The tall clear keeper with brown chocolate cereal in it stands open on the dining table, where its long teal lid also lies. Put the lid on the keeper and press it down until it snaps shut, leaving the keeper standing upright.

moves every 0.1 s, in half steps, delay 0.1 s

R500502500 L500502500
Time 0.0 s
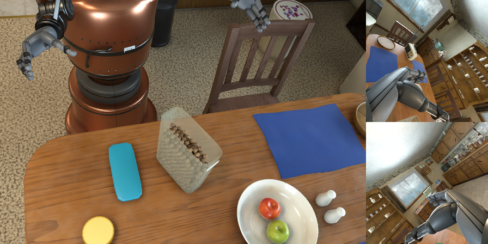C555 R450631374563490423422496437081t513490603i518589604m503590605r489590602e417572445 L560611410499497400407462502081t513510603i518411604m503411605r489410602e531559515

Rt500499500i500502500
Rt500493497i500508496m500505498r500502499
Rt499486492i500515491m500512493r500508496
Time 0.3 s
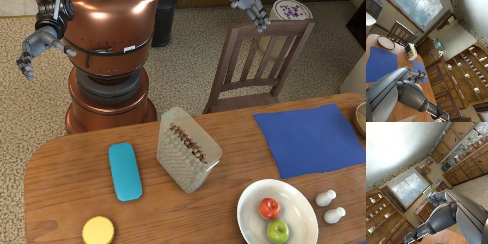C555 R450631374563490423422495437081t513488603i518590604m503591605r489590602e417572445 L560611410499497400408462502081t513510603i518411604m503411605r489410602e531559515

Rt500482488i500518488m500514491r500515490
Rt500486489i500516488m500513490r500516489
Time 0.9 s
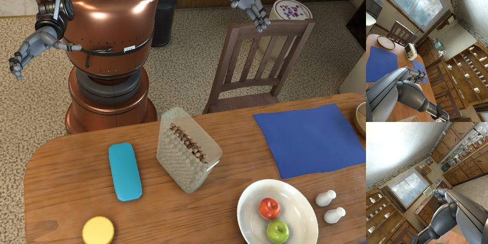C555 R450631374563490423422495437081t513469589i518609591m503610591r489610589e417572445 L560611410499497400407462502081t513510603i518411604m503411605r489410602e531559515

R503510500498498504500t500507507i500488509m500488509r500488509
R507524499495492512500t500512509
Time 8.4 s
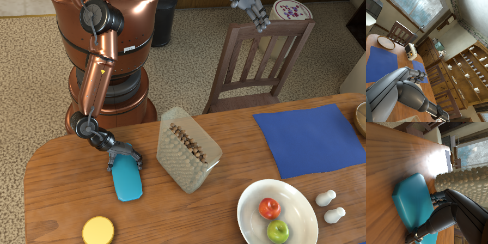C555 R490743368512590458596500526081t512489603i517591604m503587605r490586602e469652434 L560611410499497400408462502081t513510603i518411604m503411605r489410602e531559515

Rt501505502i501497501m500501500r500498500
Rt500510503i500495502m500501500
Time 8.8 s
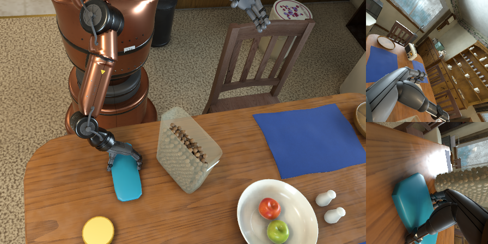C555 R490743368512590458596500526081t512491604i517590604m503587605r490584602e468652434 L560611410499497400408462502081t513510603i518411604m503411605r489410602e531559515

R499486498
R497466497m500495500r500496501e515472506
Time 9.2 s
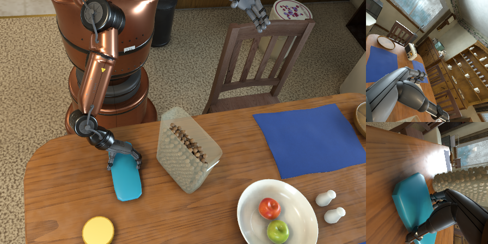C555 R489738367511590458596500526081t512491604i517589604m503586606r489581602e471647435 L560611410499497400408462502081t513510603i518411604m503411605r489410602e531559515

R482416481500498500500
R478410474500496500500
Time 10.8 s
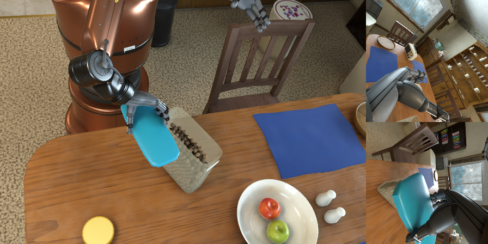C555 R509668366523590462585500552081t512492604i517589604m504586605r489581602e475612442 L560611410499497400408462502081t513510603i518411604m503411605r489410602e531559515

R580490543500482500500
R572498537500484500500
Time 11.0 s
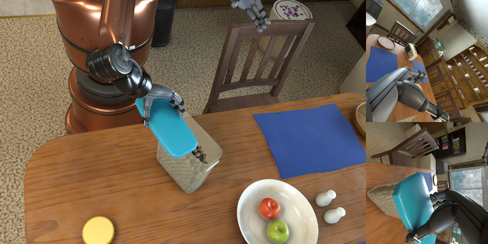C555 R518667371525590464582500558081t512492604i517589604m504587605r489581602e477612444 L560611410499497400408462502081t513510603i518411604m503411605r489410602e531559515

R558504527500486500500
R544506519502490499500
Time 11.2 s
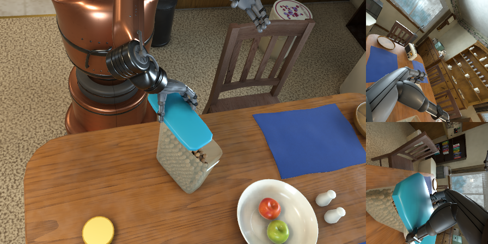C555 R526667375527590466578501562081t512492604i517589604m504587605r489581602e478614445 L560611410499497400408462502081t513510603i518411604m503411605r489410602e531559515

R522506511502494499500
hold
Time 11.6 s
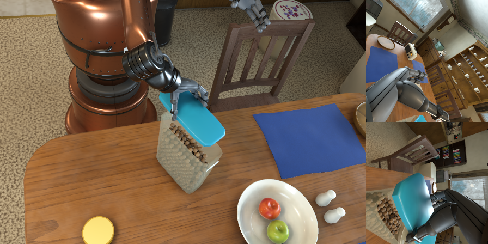C555 R530667377528590467576500565081t512492604i517589604m504586605r489581602e478615444 L560611410499497400408462502081t513510603i518411604m503411605r489410602e531559515

hold
hold
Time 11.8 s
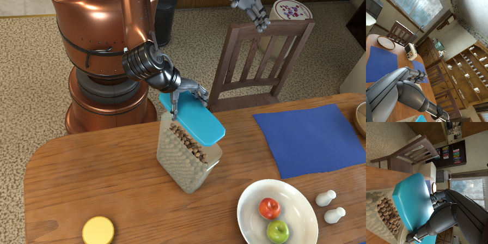C555 R530667376529590467576500565081t512492604i517589604m504586605r489581602e478615444 L560611410499497400408462502081t513510603i518411604m503411605r489410602e531559515

R502514490
R508526481
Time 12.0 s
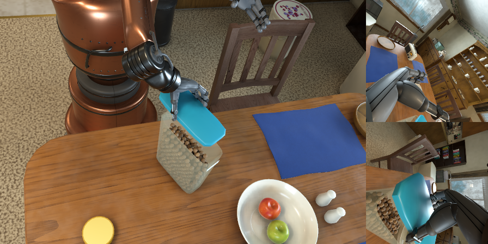C555 R531668376529590467576500565081t512492604i517589604m504586605r489581602e478616443 L560611410499497400408462502081t513510603i518411604m503411605r489410602e531559515

R511536475
R512540477497500500500
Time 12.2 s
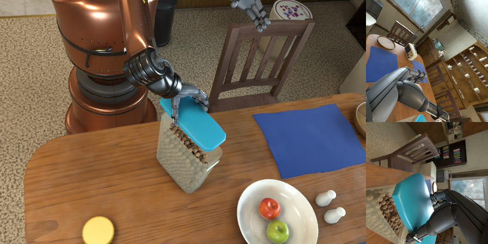C555 R532672373529590467576500566081t512492604i517589604m504586605r489581602e475621440 L560611410499497400408462502081t513510603i518411604m503411605r489410602e531559515

R507540484
R505538491
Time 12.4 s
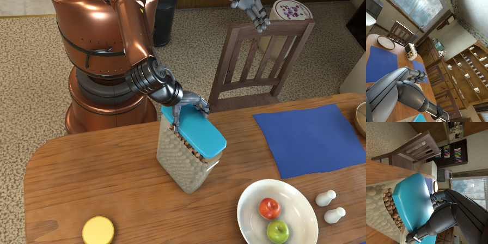C555 R533676371529590466576501566081t512492604i517589604m504586605r489581602e474625437 L560611410499497400408462502081t513510603i518411604m503411605r489410602e531559515

R503532495
R500528497
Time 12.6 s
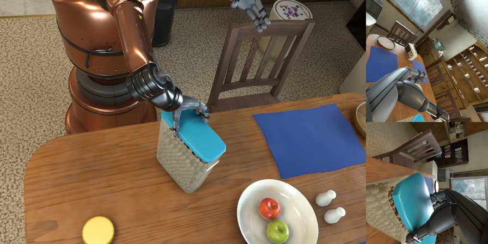C555 R533680370529589466575501566081t512492604i517589604m504586605r489581602e472628436 L560611410499497400408462502081t513510603i518411604m503411605r489410602e531559515

R500524500
R501522502
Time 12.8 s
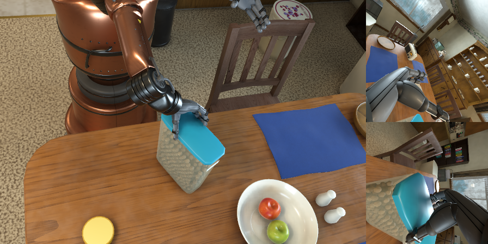C555 R533682370529589466576500565081t512491604i517589604m504586605r489581602e472629435 L560611410499497400408462502081t513510603i518411604m503411605r489410602e531559515

R498514501
Rt501511503i501495502r501500500
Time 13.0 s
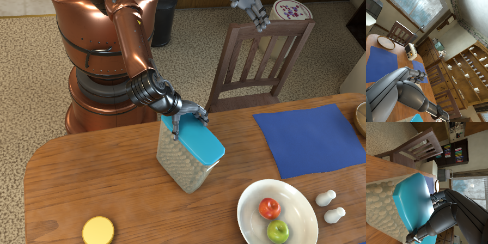C555 R533682370530589466576500565081t511491603i516589604m503586605r489581602e472629435 L560611410499497400407462502081t513510603i518411604m503411605r489410602e531559515

hold
hold
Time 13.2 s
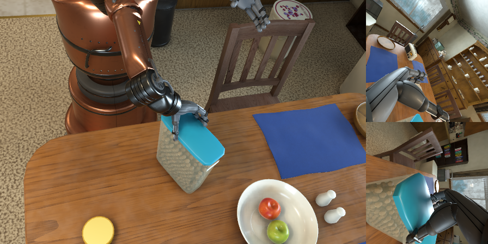C555 R533682370530589466576500565081t511490603i517589604m503586605r489582602e472629435 L560611410499497400407462502081t513510603i518411604m503411605r489410602e531559515

R500516500t502516504i501493503m500496501
R499518498t502527504i501487503m500492501
R499524498t503534503i500483504m500490501r501499500
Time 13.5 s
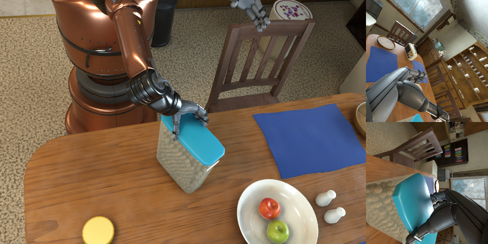C555 R533682370530589466576500565081t511490603i517588604m503586606r489582602e472629435 L560611410499497400407462502081t513510603i518411604m503411605r489410602e531559515

R500530500t503534503
R500536500t503536502i500480504m500489500r500495501
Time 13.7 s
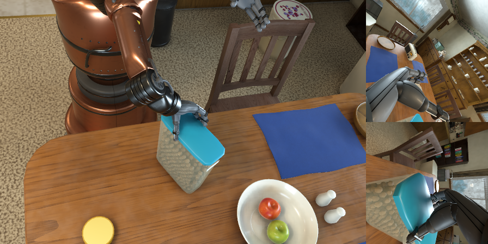C555 R533682370530589465576500565081t510492604i516588604m503586606r489582602e472630435 L560611410499497400407462502081t513510603i518411604m503411605r489410602e531559515

R500542500
R500548497m501490500
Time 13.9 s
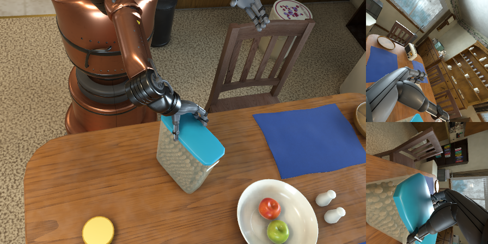C555 R533683371531589465576500565081t509491603i515587605m503585606r489581602e472630435 L559611410499496400407462502081t513510603i518411604m503411605r489410602e531559515

R502550496
R501550494
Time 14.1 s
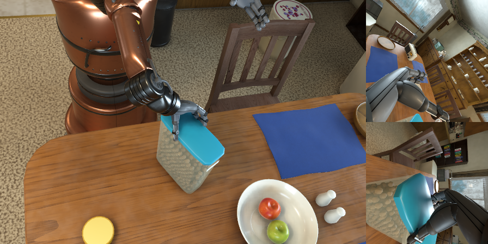C555 R533683371531588465575499566081t509490603i515587605m502584605r488581602e472630435 L559611411499496400407462502081t513510603i518411604m503411605r489410602e531559515

hold
R501550494502500506500
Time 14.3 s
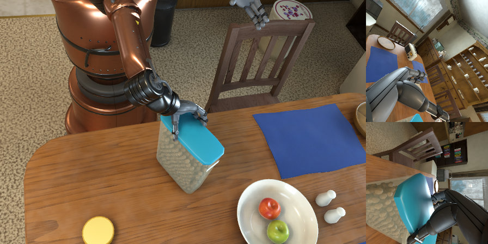C555 R533683371532588466575499566081t508490603i515587605m503584605r488581602e472630435 L559611411499496400407462502081t513510603i518411604m503411605r489410602e531559515

hold
R502548493t504534503i502483503m501492500
R502536493t504529504i502486503m501494500r501497500
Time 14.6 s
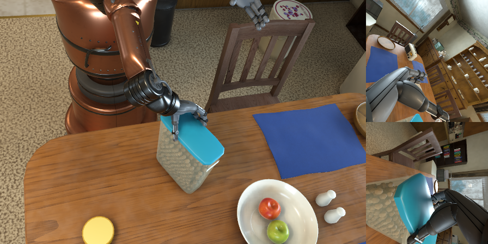C555 R533683371531589466575499566081t509490603i515586605m503584605r488581602e472630435 L559611411499496400407462502081t513510603i518411604m503411605r489410602e531559515

R501522494t504525505i502488503r501498500
R502510496t504522504i502490502m501495500
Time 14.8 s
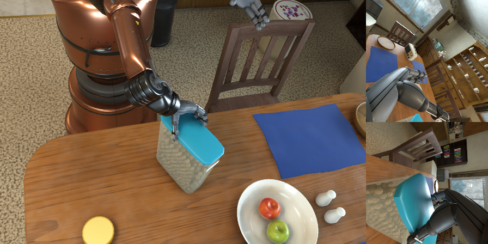C555 R533683371531589466576499566081t510490603i516587605m503585605r489581602e472630435 L560611410499497400407462502081t513510603i518411604m503411605r489410602e531559515

R502502496t503520504i501491503m500495501r501499500
R500496497t502518504i501492502m500496501
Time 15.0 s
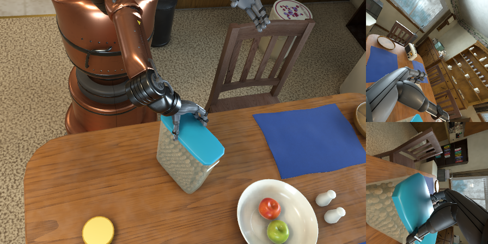C555 R533682370529589466576500565081t511491604i517587605m504585605r489581602e472629435 L560611410499497400408462502081t513510603i518411604m503411605r489410602e531559515

R499492498t500516503
R500492500t499515503m500494500
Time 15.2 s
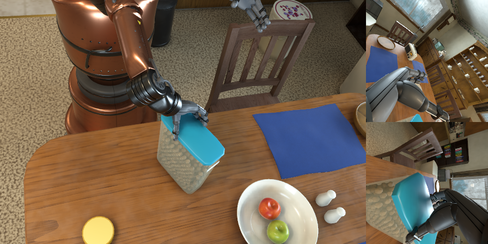C555 R533682370529590466576500565081t512491604i518587605m504586606r489581602e472629435 L560611410499497400408462502081t513510603i518411604m503411605r489410602e531559515

Rt498514503r500500501
Ri499492502 L500502503
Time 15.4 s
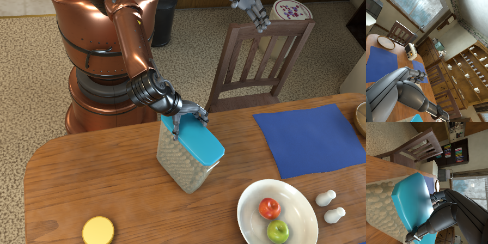C555 R533682370529590466576500566081t512491604i518587605m504586605r489580602e472629435 L560611410499497400408462502081t513510603i518411604m503411605r489410602e531559515

Rt498514503m500495500
hold
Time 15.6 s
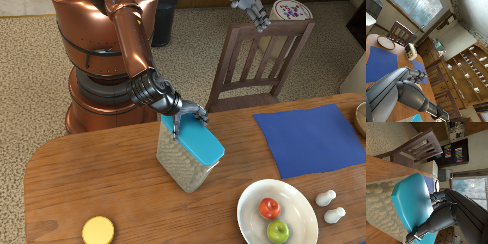C555 R533681370529590466576500566081t512491604i518587605m504586605r489581603e472629435 L560611410499497400408462502081t513510603i518411604m503411605r489410602e531559515

Rt498513503
Rt499510502i500495501m500497500
R498502501t500503501i500498501m500499500
R498506501t500499500i500501500m500501500r500501500
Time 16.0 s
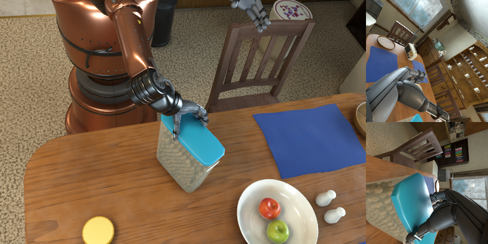C555 R533681370529590466576500566081t512491604i518587605m504586605r489581603e472629435 L560611410499497400408462502081t513510603i518411604m503411605r489410602e531559515

R498508501t500497499i500503499m500503500r500504500
R500504500t500495498i500504498m500505499r500506500
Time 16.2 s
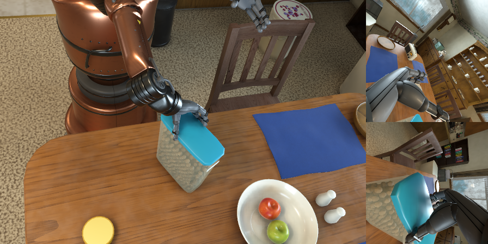C555 R533682370529589466575500566081t512489603i518589604m505587605r489581603e472629435 L560611410499497400407462502081t513510603i518411604m503411605r489410602e531559515

R498484501t500489493i500514492m499512494r500515495
R494460502t500492495i500515490
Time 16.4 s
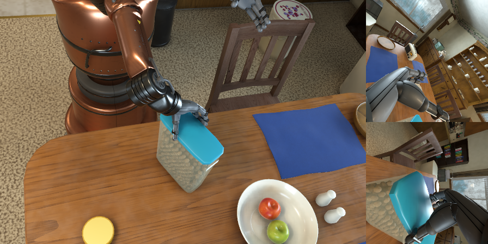C555 R533681370529589466575500566081t512487602i518590604m505590605r489586603e472628435 L560611410499497400408462502081t513510603i518411604m503411605r489410602e531559515

R486440511504500505500t500495497i500511493r500511495 L498502501
R475430520509500508500i500500499
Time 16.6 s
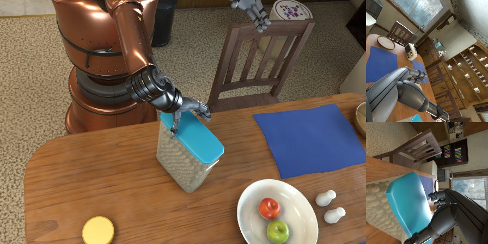C555 R532676371529590466576500566081t512480598i518601598m504598600r489596599e473624437 L560611410499497400408462502081t513510603i518411604m503411605r489410602e531559515

R461430532517500514500t501500500
R454440538525500521500i500497502
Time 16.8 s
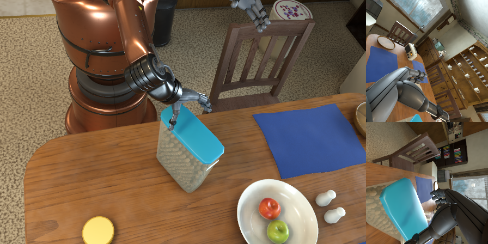C555 R529668373526592471575500566081t512480598i518601597m504599599r489599597e473617439 L560611410499497400408462502081t513510603i518411604m503411605r489410602e531559515

R451450538526500522500
R454458535522500521500i500499500
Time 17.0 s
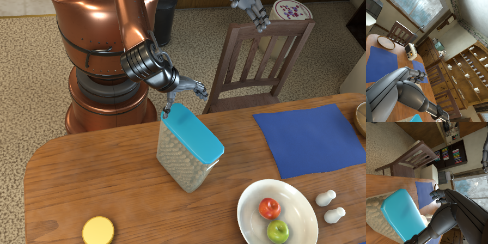C555 R524661378518596480575500566081t513480598i518599598m504599599r489599597e472614439 L560611410499497400408462502081t513510603i518411604m503411605r489410602e531559515

R463468530518500516500
R472478523513500513500
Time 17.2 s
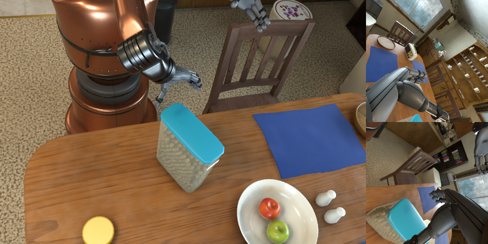C555 R519657382511599487576500566081t513480598i518599599m504599599r489599597e472611440 L560611410499497400407462502081t513510603i518411604m503411605r489410602e531559515

R485490513
R495498504503500503500
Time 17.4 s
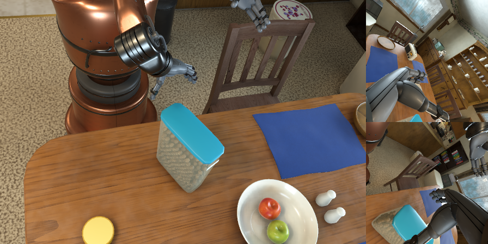C555 R516655384507599491576500565081t513480598i518599598m504599599r489599597e472610440 L560611410499497400408462502081t513510603i518411604m503411605r489410602e531559515

hold
hold
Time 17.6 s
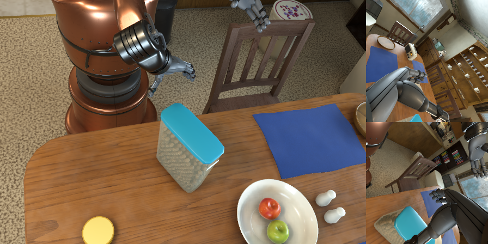C555 R516654384506599492576500566081t513480598i518599598m504599599r489599597e472610440 L560611410499497400408462502081t513510603i518411604m503411605r489410602e531559515

hold
R498502501
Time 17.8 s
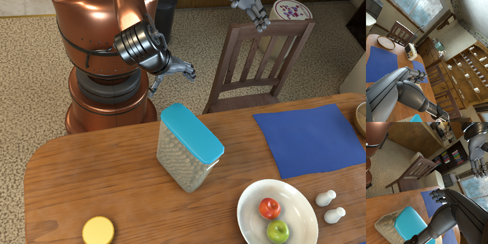C555 R516654384506599492576500566081t513480598i518599598m504599599r489599597e472610440 L560611410499497400408462502081t513510603i518411604m503411605r489410602e531559515

hold
hold
